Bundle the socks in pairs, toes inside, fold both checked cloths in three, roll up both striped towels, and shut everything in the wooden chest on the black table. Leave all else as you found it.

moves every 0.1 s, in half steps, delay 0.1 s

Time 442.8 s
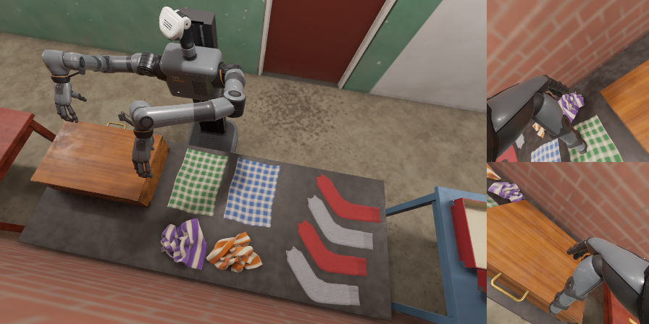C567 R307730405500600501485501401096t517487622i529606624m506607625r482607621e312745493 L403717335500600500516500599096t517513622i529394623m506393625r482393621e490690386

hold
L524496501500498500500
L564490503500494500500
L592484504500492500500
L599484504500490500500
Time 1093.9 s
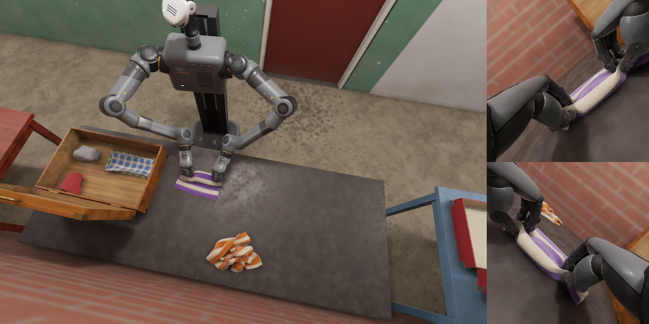C567 R428805355503592462506462408002t517538623i524556625m506557624r487550620e354716400 L464804348484589458533545583006t519462622i525441625m506438625r487444622e551720406

R492498494516500500500e494476501 L500496490515500497500
R490484490527500498500t506538479m500486494e488454503 L498484486527498496500
R488480483531500496500e483448505 L497480482531498494500m500514494
R488480480529500495500i498474487e484450508 L495480478531500494500t504465481
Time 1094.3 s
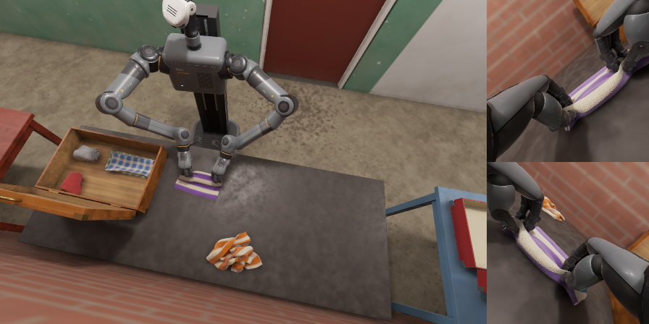C567 R427802353504597476505476403002t517538623i524556625m506556624r487548619e352708400 L464801346486595473534530589005t519462622i525442625m506440624r487446622e550713404

R489482476529500495500t506539478r500499500e492454507 L494480475532500495500
R490484471529500495500e500456503 L492480471531500496500i498525488r500502499
R489486468529500495500 L493484467529500495500t504464480
R487486464528500497500r500499500 L493486461531500494500
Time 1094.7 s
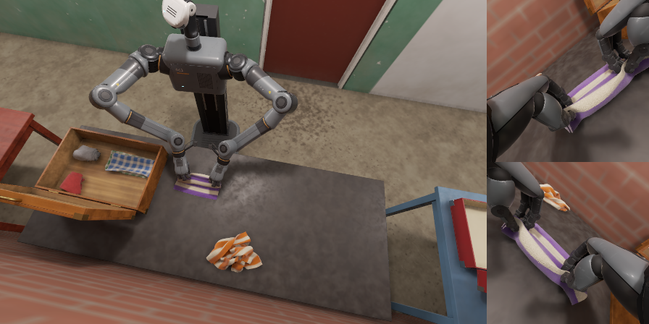C567 R425799348508600498504497400001t517538623i524555625m506555624r487547619e352699401 L462797341489599495535508593004t518462622i524442624m506441624r487447621e544702399

R486492463530500498500 L493490461531500494500
R487494462528500497500r500499500 L494490459529500495500r500501500e431440465
R490496464528500497500r500499500 L495494461528498494500e424446467
R492500465525500497500 L497498462526498493500m500513495e417452470
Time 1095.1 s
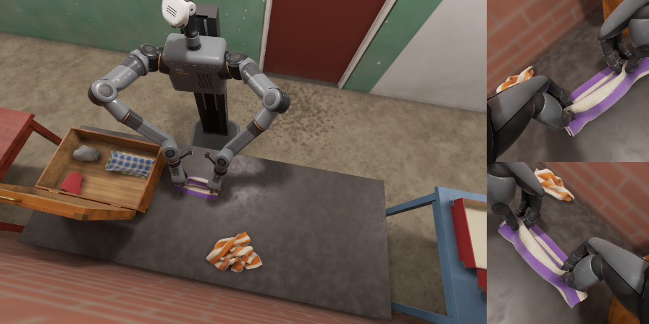C567 R423797341511598519504518402000t517538623i524555625m506555624r487546619e358691399 L461796333492598517535486593004t518462622i524443624m506441624r487448621e530690391

R492502468522500497500m500488494r500499500 L499500463525498494500i498525489e419466474
R492504468521500499500e534502486 L497502465522498495500r500501500e436492477
R492508471523500500500r500499500e521524486 L496504469522500495500t505463480i498525488e459522480
R493512474527498498500t506540478r500499499e517540485 L498510473528500494500i498526488m500513494r500502500e475552480
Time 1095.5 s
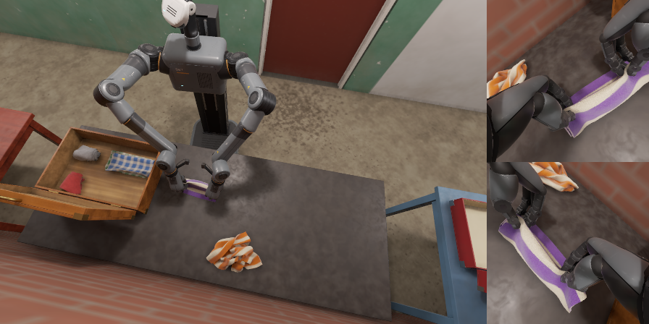C567 R422798334514593534505534406000t517538623i524554625m506554624r488546619e365691396 L460796326495594534534470589004t517463622i524443625m506442624r487448621e517688386

R493514474528498497500 L498514473532500495500t505462479e473568479
R493516477528498497500r500499500 L500518477532500495500
R494520482530500498500m500488494 L499520482532500495500t506461479m500513494
R493522489530500498500i498475488 L500522487531500494500i498526487
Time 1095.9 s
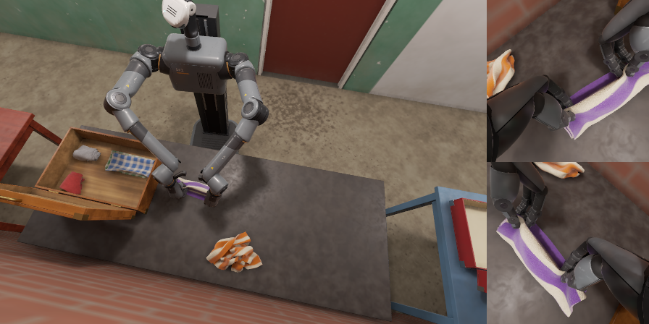C567 R421800330516584552506552415000t517538623i524554624m506554624r488545619e370704393 L459799321498584554533450580003t517463623i524444625m506442624r487450621e510702382

R495520493525498497500r500499500 L503520492528500494500r500501500
R497512500517498498500 L506512499518498497500
R498506503t507541477m500488495 Lt506460478m500513494
Rr500499500 L505504504
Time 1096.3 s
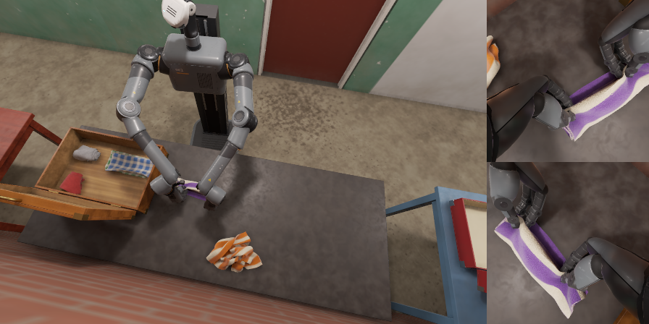C567 R421802329518576562508562422000t516537624i524553625m506554624r488544619e376712392 L459800321499576564531439573003t517463623i524444625m506443624r487450621e502711381

Rm500488494
Ri498476487m500488494
Rr500499499
Rt506540479i498478489m500489495r500501500 L504502501t505463481i498524489m500512495r500499500
